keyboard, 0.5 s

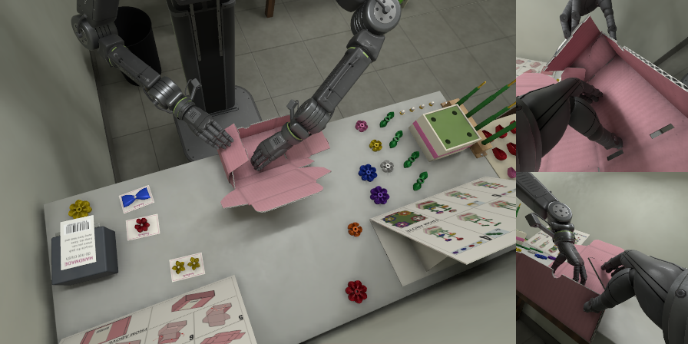R -43 727 395, 69 65 -31, 37 -69 -63, 68, tips 13 3 106, 17 82 106, 3 84 105, -10 81 102, -23 81 89. L 85 790 369, -2 100 -3, 91 3 41, 78, tips 13 7 103, 17 -85 106, 3 -82 105, -11 -86 102, -24 -86 87. Base. Camera 1584, 7 93 37, 100 -7 0

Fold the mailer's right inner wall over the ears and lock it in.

R> d3 f2 w1 q2 j5 x4 thumb 0 3 0 index 0 -1 0 middle 0 -1 0 ring 0 -1 0 L> x15 middle 0 -5 0
